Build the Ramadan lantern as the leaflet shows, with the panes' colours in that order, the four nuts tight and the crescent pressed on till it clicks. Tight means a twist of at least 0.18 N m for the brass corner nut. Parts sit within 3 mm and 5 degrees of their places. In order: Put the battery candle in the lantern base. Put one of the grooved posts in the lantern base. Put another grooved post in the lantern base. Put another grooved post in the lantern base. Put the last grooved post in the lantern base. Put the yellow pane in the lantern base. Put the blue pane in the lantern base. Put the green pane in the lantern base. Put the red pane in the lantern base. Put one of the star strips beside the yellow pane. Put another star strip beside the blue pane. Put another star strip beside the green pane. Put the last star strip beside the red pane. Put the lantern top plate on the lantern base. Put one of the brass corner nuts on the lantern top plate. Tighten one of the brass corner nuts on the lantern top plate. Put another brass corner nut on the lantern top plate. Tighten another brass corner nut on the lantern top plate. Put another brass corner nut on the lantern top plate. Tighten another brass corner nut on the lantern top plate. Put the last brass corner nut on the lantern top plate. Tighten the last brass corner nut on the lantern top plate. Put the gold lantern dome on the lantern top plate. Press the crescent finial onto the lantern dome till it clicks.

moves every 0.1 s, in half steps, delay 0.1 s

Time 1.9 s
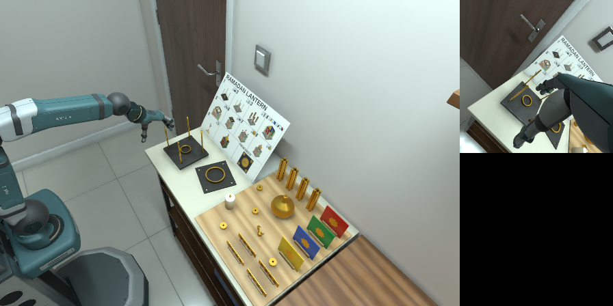C547 R438695452500600500576500565096t515488623i524605624m506606625e352626374

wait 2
Ri501500500
Ri502500500m501500500
Rm502500500
Rm502500500
hold
Ri501500500
hold
Rt500501500i500499500m500499500
R504488495t500511501i500485501m500488500
R509470489500504500500t500513501i500485501
R527466468500510500500t500514501i500487500m500488500
R551478441500518500500t500513500i500489500m500488500
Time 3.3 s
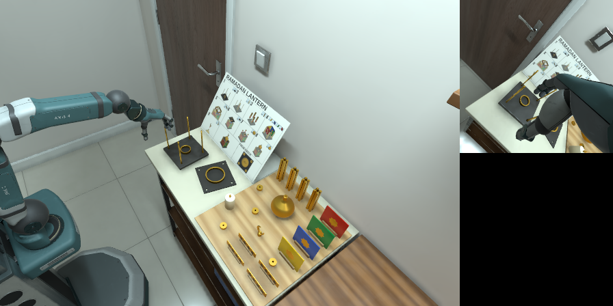C547 R439691451500600500577500564079t515499624i524591625m506596625e352626374

R568492421500524500500t500513500i500488500m500488500
R576500412500526500500t500511500i500495500m500488500
R580502411500526500500t500504500i500495500m500495500
R584504409500526500500t500503500m500495500
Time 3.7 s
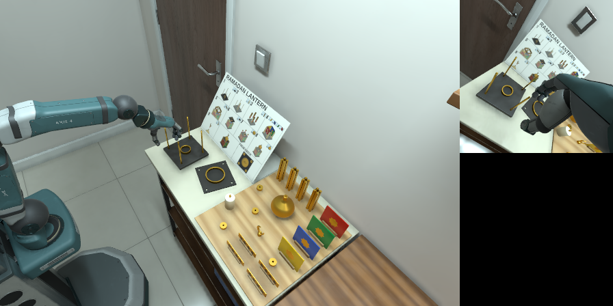C547 R452689436500600500586500550053t515513624i524581625m506581625e353626373

R586510413498524499500m500498500
R590516417498522499500t501512498i500494499m500493498
R595522424498520499500t500504500i500497500m500497500
R599528432498518499500t500499500i500501500m500501500
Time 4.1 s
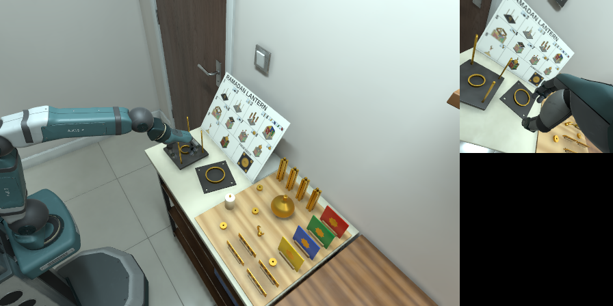C547 R470691420500600500594500535041t516520624i524575625m506576624e361628374

R599532435498518499500m500503501
R600534436498516499500
R599534437500516497500
R598534439500514497500
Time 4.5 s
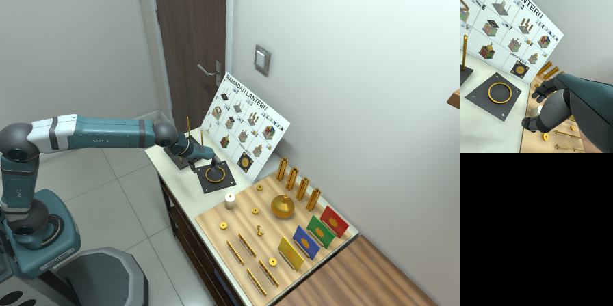C547 R489698407499600500597501524046t515516624i524577625m506578625e375632376

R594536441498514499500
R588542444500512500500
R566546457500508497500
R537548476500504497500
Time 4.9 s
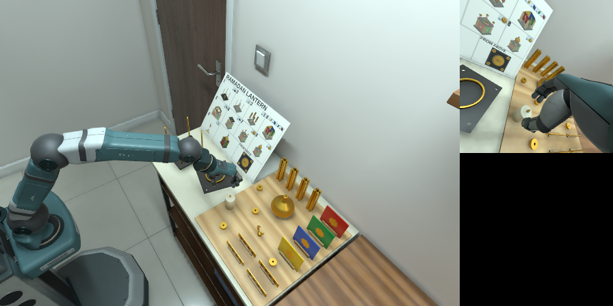C547 R508705396499600500599501515047t515516624i524578625m506578625e392640375

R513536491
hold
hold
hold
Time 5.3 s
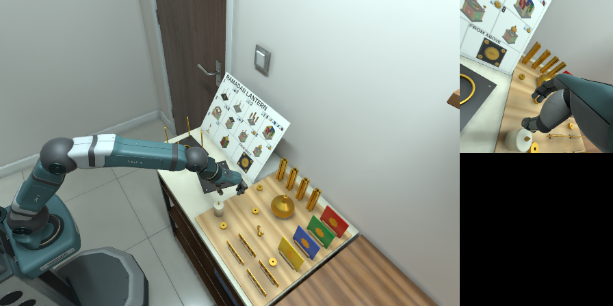C547 R511711394500600500599500514047t515516624i524578625m506578625e396644375

R494482495
R485468487500502500500
R464472469500506500500
R447494457500508500500
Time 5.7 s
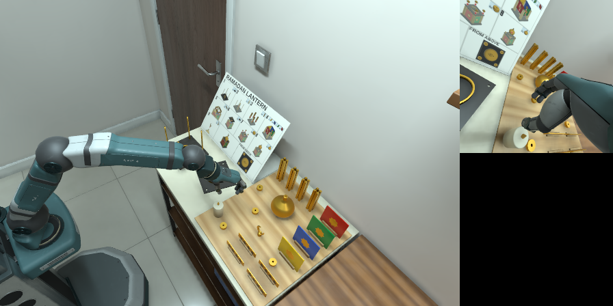C547 R509707393500600500599500513047t515516624i524578625m506578625e394642374

R455516464
R476528479
R494524492
R498510496
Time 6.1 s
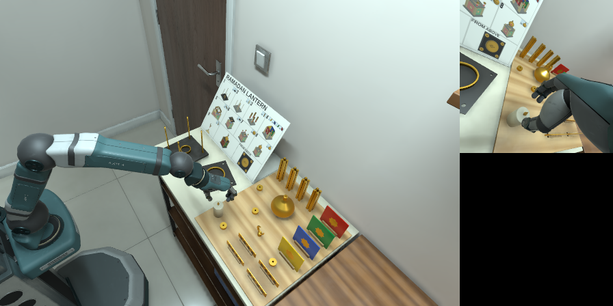C547 R501710387500600500600500510047t515516624i524578625m506578625e387637372

hold
hold
R498516499
R497532497500502500500
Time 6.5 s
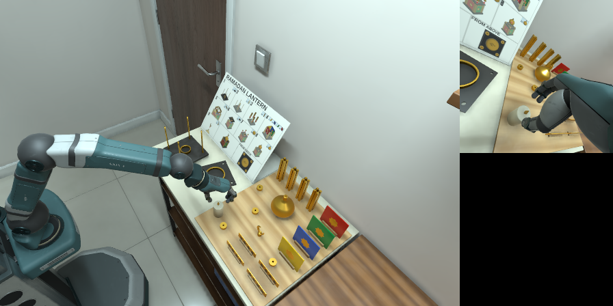C547 R501711386500600500600500510047t515516624i524578625m506578625e387637372

R497542497
R498542499
R499536502500500500500
R499528502
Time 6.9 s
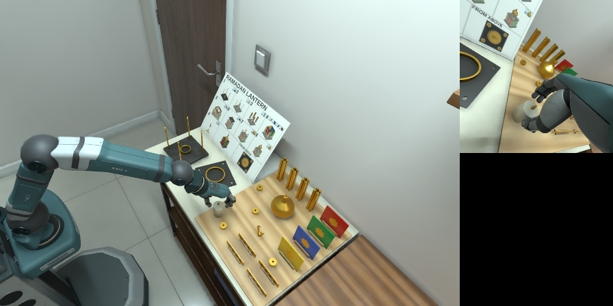C547 R500719386500600500600500509047t515516624i524578625m506578625e388638372

R500514500
hold
R500500500
hold
Rt500506500i500495500m500495500
hold
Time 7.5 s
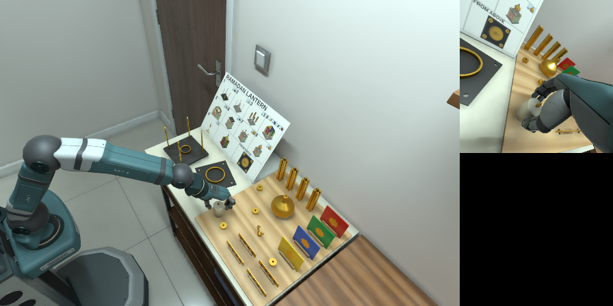C547 R500722386500600500600500509047t515516624i524578625m506578625e389639372

Ri500495500m500495500
Rt500504500i500495500m500495500
Rt500503500i500495500m500495500
Rt499500500i500495500m500495500
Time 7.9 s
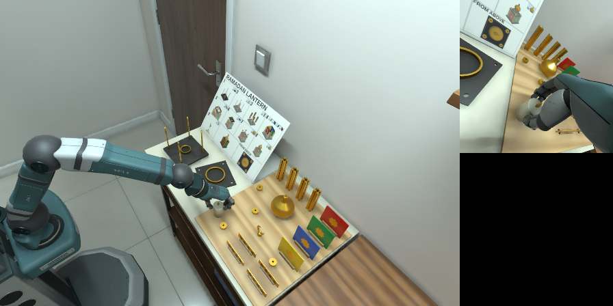C547 R500722386500600500600500509035t515522624i524572625m506572625e389639372

Rt500502500i500499500m500499500
Rt500508498i500498499m500498498
Rt501514497i499496499m500496498
Rt501514497m500495498
